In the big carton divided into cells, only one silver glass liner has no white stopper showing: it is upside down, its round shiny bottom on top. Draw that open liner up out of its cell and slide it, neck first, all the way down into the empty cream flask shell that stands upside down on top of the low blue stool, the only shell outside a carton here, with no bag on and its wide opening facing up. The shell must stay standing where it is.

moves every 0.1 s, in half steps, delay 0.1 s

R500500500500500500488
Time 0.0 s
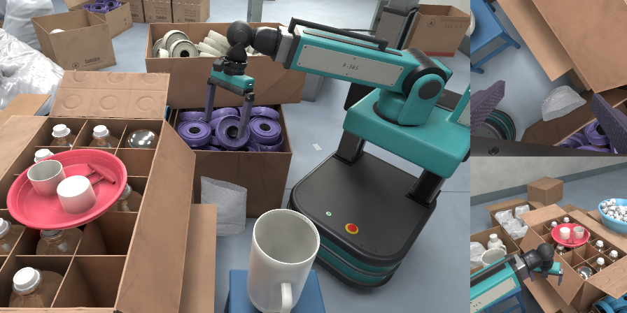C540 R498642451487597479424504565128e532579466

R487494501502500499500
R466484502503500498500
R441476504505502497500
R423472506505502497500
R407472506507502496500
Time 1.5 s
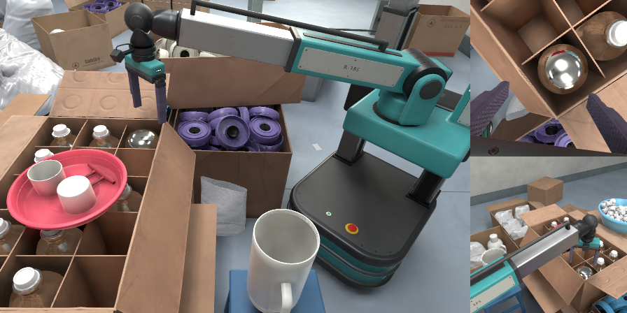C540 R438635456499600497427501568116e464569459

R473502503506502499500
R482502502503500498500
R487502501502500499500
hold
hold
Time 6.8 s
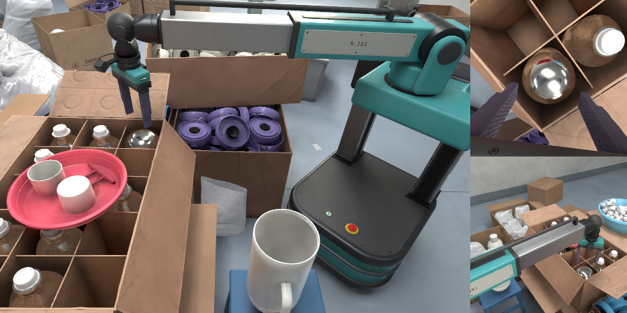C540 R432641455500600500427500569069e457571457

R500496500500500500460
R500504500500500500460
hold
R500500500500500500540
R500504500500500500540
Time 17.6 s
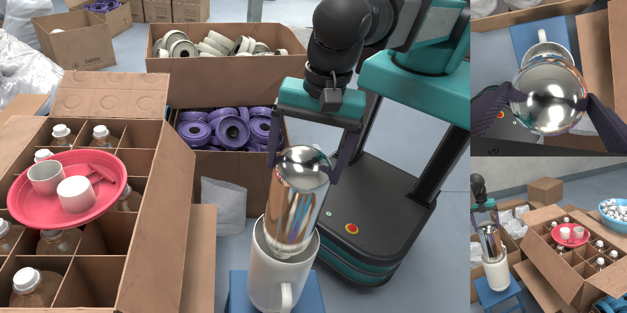C540 R537605359500600500405500531110e554539377

R500598500
R500600500
R500596500
R500590500
R500574500
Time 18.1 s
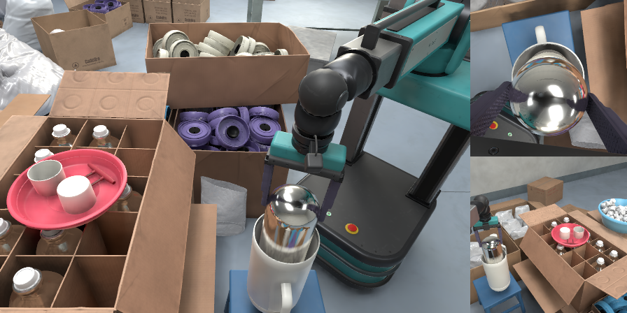C540 R537632359500600500405500531110e555561377

R501556502
R500538500
R500526500
R500516500
R501510502
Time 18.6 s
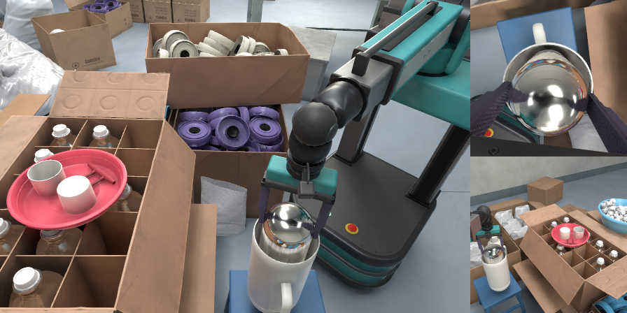C540 R537643359500600500405500531110e554570377

R500504500
R500500500
hold
R500496500498500501500
hold
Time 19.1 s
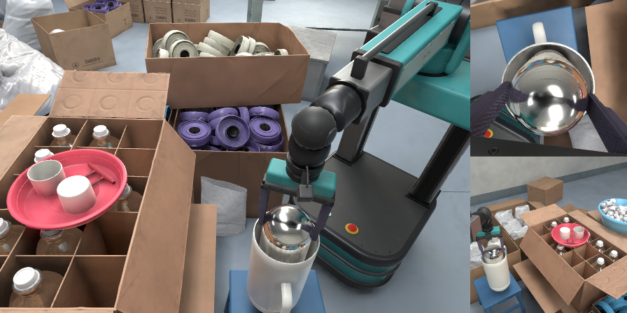C540 R537644359499600500405500531110e555571377

hold
R503520501
R506544501
R506556501
R502550499
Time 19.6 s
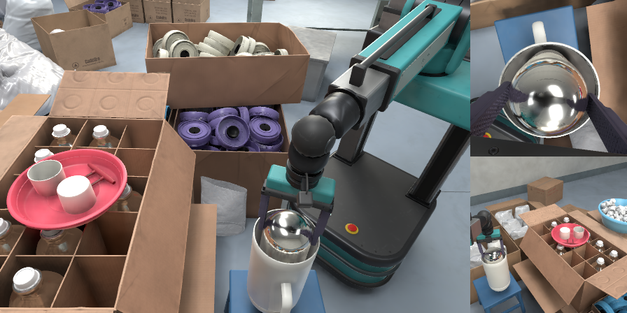C540 R538652359499600499405499531110e555577377

R500540500
R500528500
R501520502
R500512500
R500506500
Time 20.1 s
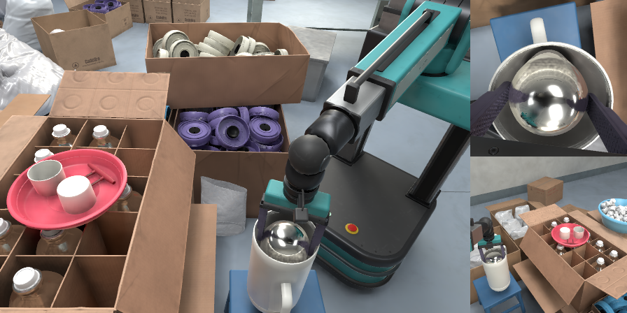C540 R538660359499600499405499531110e555584377

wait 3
R500498500500500500510
R500498500500500500503
R500492500
R500480500
R500466500
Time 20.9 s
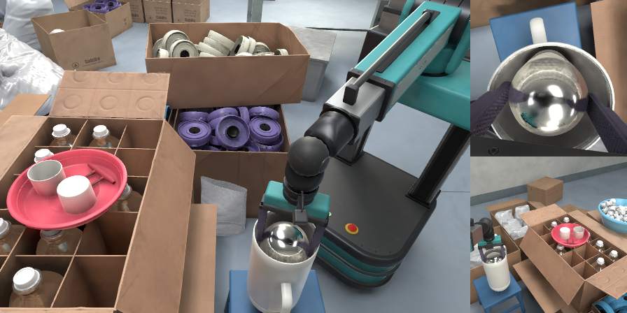C540 R538659359499600500405499531120e555583377

R500452500
R500436500
R501424502
R500420500502500499515
R500422500
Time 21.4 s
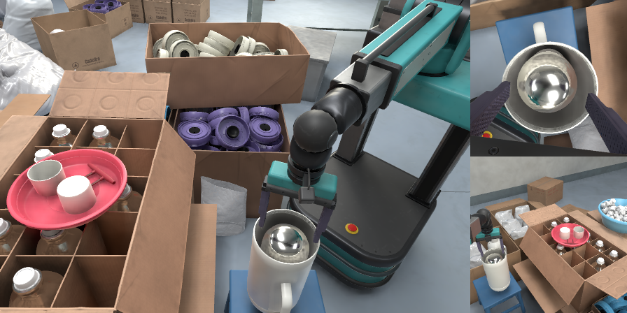C540 R538642359499600500405499531113e555569377

R500434500500500500500
R500448500
R498468501
R498486501
hold
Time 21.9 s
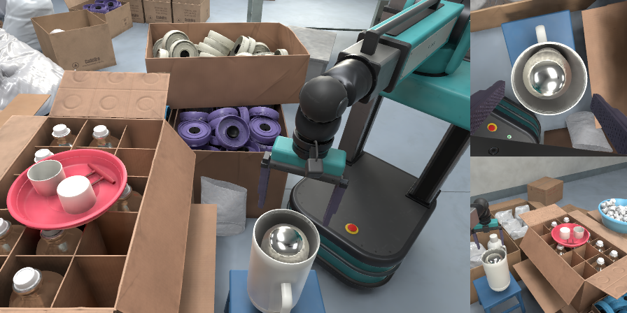C540 R538630359499600500405499531128e555560378

hold
hold
hold
hold
hold
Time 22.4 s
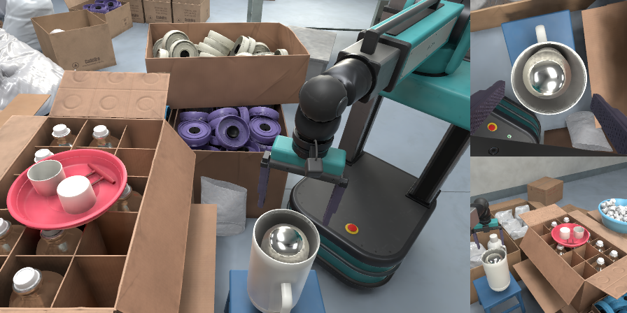C540 R538630359499600500405499531128e555560378

hold
hold
hold
hold
hold
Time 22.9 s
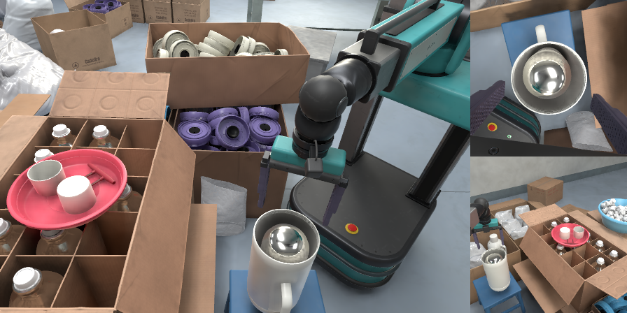C540 R538630359499600500405499531128e555560378

done
